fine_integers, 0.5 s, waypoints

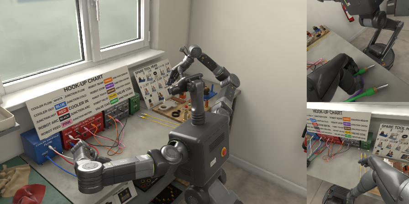R 396 -281 332, -27 55 -79, 94 -3 -34, 96, tips 15 -12 123, 21 106 124, 4 106 125, -13 107 122, -28 104 102. L 364 309 -1, -21 8 -97, 33 94 0, 4, tips 17 -30 106, 19 -54 108, 7 -43 75, -10 -40 66, -21 -39 60. Base. Camera -432 937 974, 56 -68 -47, -77 -64 2
39561,-28062,33175,-18775,-16411,-2212,9600,1497,-1207,12305,2110,10566,12423,396,10633,12532,-1254,10670,12162,-2815,10437,10222,36416,30900,-121,-4910,-28726,-587,396,1712,-2994,10626,1873,-5434,10812,656,-4346,7451,-961,-3989,6590,-2149,-3876,5968,0,0,0

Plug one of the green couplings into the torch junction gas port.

39577,-28061,33160,-18773,-16409,-2207,9600,1492,-1200,12307,2112,10562,12425,393,10631,12533,-1256,10666,12164,-2816,10434,10224,36651,30813,2167,-4904,-28727,-583,0,1809,-3588,10431,2057,-4620,10530,652,-4348,7401,-961,-3989,6490,-2105,-3886,5908,5,3,1
